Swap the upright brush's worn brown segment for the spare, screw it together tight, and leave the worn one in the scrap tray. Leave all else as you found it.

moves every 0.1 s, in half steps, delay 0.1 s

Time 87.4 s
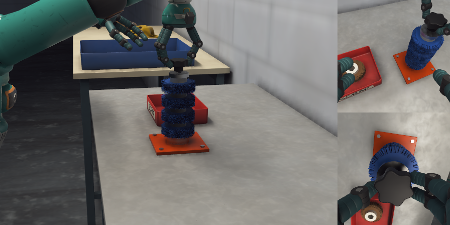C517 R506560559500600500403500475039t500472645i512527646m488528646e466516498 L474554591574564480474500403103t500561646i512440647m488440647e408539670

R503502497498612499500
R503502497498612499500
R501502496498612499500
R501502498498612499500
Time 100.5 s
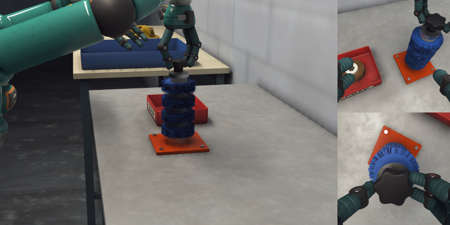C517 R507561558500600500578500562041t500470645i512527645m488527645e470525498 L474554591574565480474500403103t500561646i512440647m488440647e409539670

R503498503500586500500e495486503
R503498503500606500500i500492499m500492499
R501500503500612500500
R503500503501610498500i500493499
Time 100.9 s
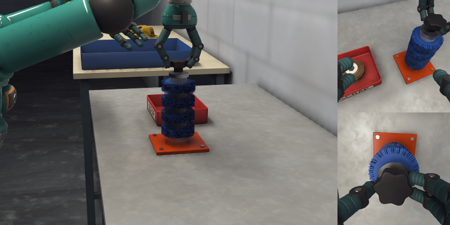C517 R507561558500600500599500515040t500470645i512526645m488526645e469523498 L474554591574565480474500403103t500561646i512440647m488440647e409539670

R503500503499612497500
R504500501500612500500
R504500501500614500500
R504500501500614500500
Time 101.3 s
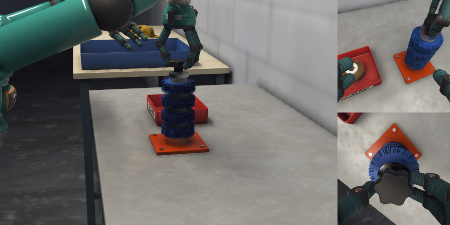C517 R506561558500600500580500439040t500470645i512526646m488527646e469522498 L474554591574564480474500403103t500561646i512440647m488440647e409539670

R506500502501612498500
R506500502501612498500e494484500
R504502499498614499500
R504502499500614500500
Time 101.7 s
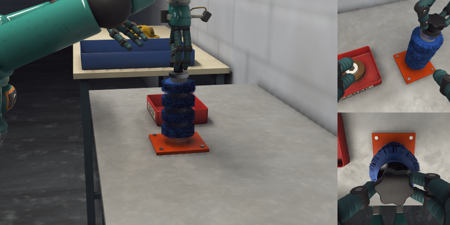C517 R506561559500600500511500401040t500471645i512527646m488527646e468520498 L474554591574564480474500403103t500561646i512440647m488440647e409539670

R505502497501612498500
R505502497499612497500t500513497i500490498m500490498
R505502497498612499500
R503502497500614500500
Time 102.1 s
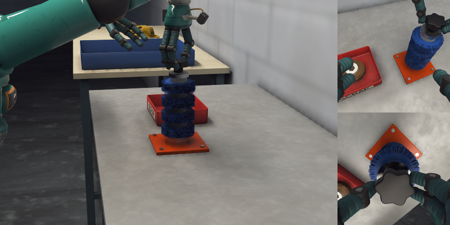C517 R506561559500600500435500424039t500471645i512528646m488528646e467518498 L474554591574564480474500403103t500561646i512440647m488440647e409539670

R503502497500614500500
R503502497498612499500e492486499
R501502496498610499500
R501502498498610499500
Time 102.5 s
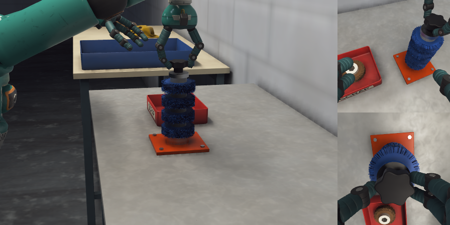C517 R507561559500600500400500496039t500471645i512527646m488528646e466516498 L474554591574565480474500403103t500561646i512440647m488440647e409539670

R501502498500612500500
R501502498498612499500
R501502498498610499500
R500502500499610497500e489482501
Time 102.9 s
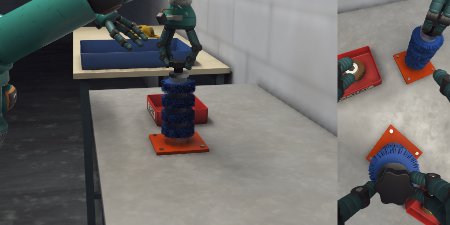C517 R507561559500600500429500570039t500471645i512527646m488527646e465513499 L474554591574565480474500403103t500561646i512440647m488440647e409539670

R500502500499612497500
R500502500498610499500
R500502500500604500500t500509498i500494499m500494499
R500502500500566500500t500510497i500493498m500493498
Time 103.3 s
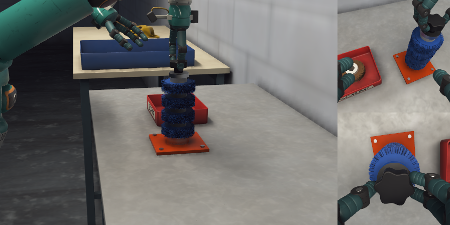C517 R507561558500600500502500600039t500471645i512527646m488527646e463510499 L474554591574565480474500403103t500561646i512440647m488440647e409539670

R500502500500524500500t500512497i500492498m500492498
Rt500514496i500490497m500491497
Ri500491498m500491498
Rt500510497i500493498m500493498
R502502501500498500500t500503500i500498500m500498500
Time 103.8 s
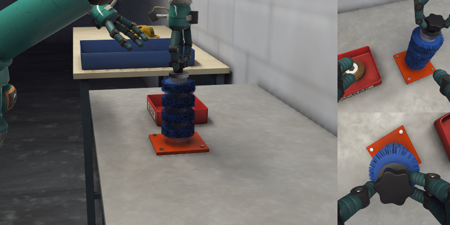C517 R507561558500600500530500595039t500471645i512527646m488527646e462509499 L474554591574565480474500403103t500561646i512440647m488440647e409539670

R502502501500496500500t500499500i500501500m500501500
R500502500498494499500t500498500i500502500m500502500
R500502500498486499500t500497500i500504500m500504500
R500502500500452500500t500496500i500504500m500505500
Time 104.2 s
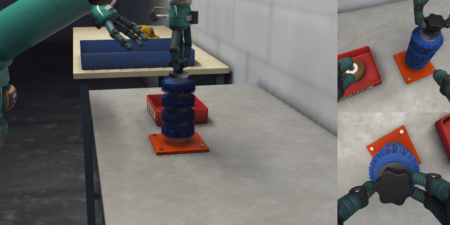C517 R507561558500600500527500596043t500469646i512529646m488529646e462509499 L474554591574565480474500403103t500561646i512440647m488440647e409539670

R500500500502414501500t500496500i500505500m500507500
R500498500501394503500m500505501
R500498500500390500500t500498500e504508499
R499500502500390500500
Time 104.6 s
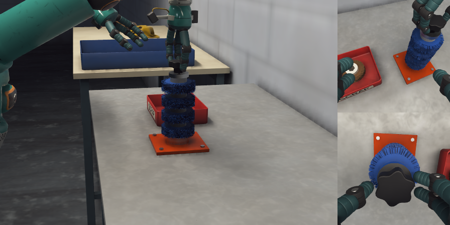C517 R507561558500600500465500594052t500465646i512533646m488535646e464512499 L474554591574565480474500403103t500561646i512440647m488440647e409539670

R500498500502390501500
R500500500501392503500i500501501
R501502498500390500500
R500500500500390500500
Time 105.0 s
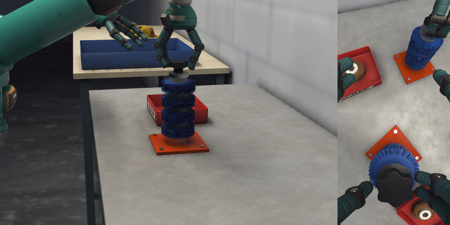C517 R507561558500600500408500539054t500464646i512535646m488536647e465514498 L474554591574564480474500403103t500561646i512440647m488440647e409539670

R500500500500390500500e504506499
R501500503502390501500
R499500502502388501500
R500502500500390500500
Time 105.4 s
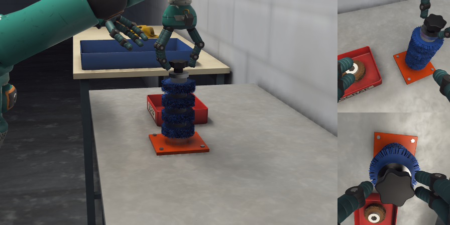C517 R507561559500600500408500460054t500464646i512535647m488536647e466516498 L474554591574565480474500403103t500561646i512440647m488440647e409539670

R500500500500390500500
R500498500499388502500
R500500500499390502500
R500500500502390501500e503504499
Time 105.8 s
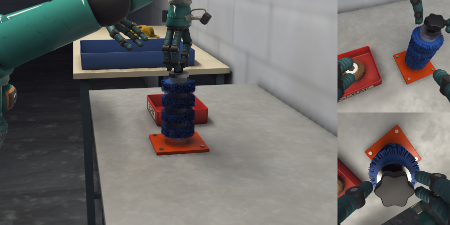C517 R507561558500600500466500406054t500464646i512535647m488536647e468519498 L474554591574565480474500403103t500561646i512440647m488440647e409539670

R500500500502390501500
R500498500500390500500
R500500500500390500500
R500500500502390501500
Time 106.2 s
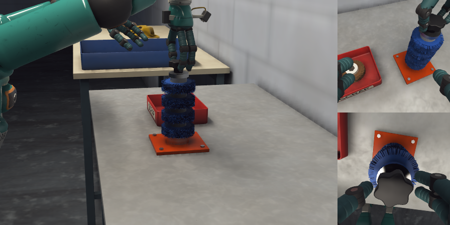C517 R507561558500600500536500407054t500464646i512535647m488536647e468521498 L474554591574564480474500403103t500561646i512440647m488440647e409539670

R500500500502390501500
R500500500500390500500
R500500500500398500500
R500500500500434500500
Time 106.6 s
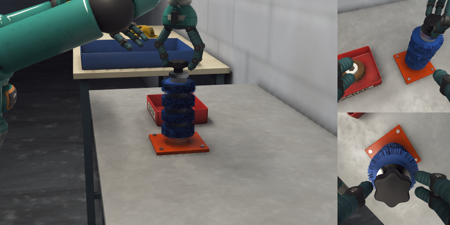C517 R507561558500600500596500471054t500464646i512535647m488536647e469523498 L474554591574565480474500403103t500561646i512440647m488440647e409539670

R500502500500476500500
hold
hold
Rt500504500i500495500m500495500
Rt500512500i500488500m500488500
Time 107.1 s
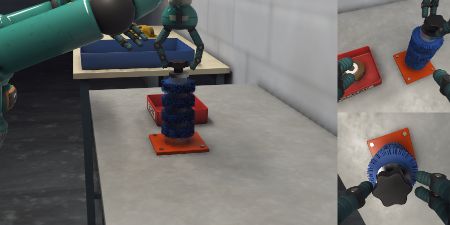C517 R507561558500600500600500490054t500464646i512535647m488536647e469524498 L474554591574565480474500403103t500561646i512440647m488440647e409539670

Rt500506499i500495499m500495499
Rt500513497i500491498m500491498
Rt500520493i500488496m500488496
Rt500522492i500486496m500487496
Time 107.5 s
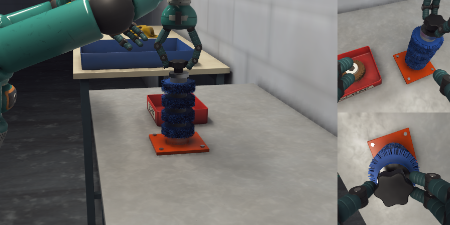C517 R506561559500600500600500490042t500469646i512528646m488528646e469524498 L474554591574564480474500403103t500561646i512440647m488440647e408539670

R504498499500508500500t500526491i500483495m500484495
R504498499500546500500t500525492m500484496e494488498
R504498499500588500500
R503498499498608499500
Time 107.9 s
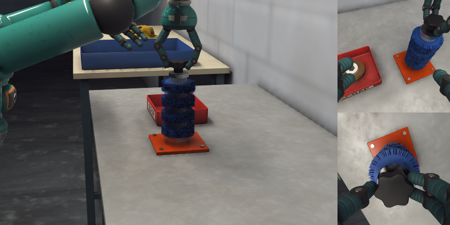C517 R506561559500600500597500477039t500470645i512526646m488526646e469523498 L474554591574564480474500403103t500561646i512440647m488440647e409539670

R503498499498612499500
R503498499501612498500
R503498499501612498500
R503498499500612500500
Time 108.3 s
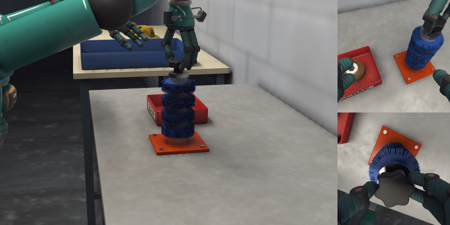C517 R507561559500600500551500414039t500471645i512526646m488526646e468521498 L474554591574565480474500403103t500561646i512440647m488440647e409539670

R503498499498612499500
R503498499498610499500e493486502
R501500498501610498500
R501500498501612498500
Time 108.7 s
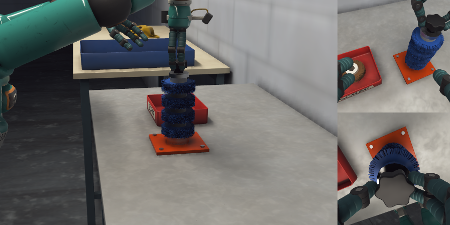C517 R507561559500600500482500402039t500471645i512526646m488527646e468519498 L474554591574565480474500403103t500561646i512440647m488440647e409539670

R501500498498612499500
R500500500498612499500
R500500500500612500500m500482495
R500500500500612500500e493484502
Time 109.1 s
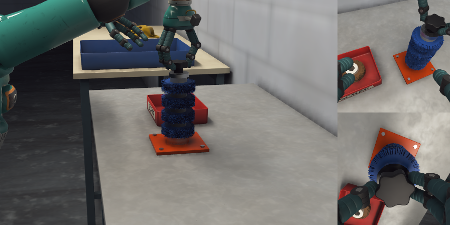C517 R507561558500600500411500455039t500471645i512527646m488527646e467517498 L474554591574564480474500403103t500561646i512440647m488440647e409539670

R500500500498612499500
R500500500499610497500
R500500500501610498500
R502500501500610500500
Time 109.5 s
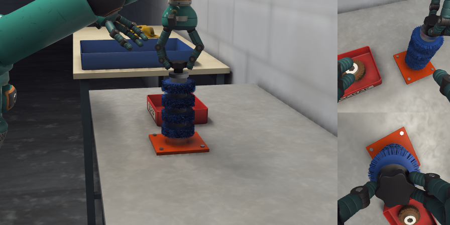C517 R507561558500600500406500535039t500471645i512527646m488527646e465514498 L474554591574565480474500403103t500561646i512440647m488440647e409539670

R501500503498612499500
R501500503498614499500
R504500501499614497500e490482505
R506500502499614497500
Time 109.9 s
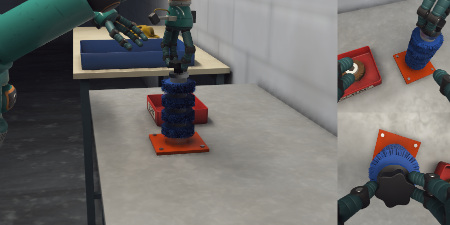C517 R506561558500600500452500588039t500471645i512527646m488527646e464512498 L474554591574565480474500403103t500561646i512440647m488440647e409539670

R508502501499606497500
R511502499501570498500
R504502499500472500500i500489497m500481494
hold
